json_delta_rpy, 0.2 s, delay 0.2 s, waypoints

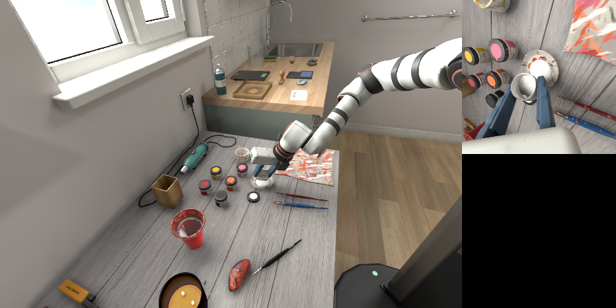R 333 -481 805, 27 -32 -91, -93 17 -33, 42. Camera 632 22 1345, -25 -76 -60, -92 38 -9

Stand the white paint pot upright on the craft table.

{"arm": {"position": {"x": -2.1, "y": -2.2, "z": 1.6}, "rotation": {"roll": -1.9, "pitch": 2.0, "yaw": 5.7}, "grip": 0.37}}
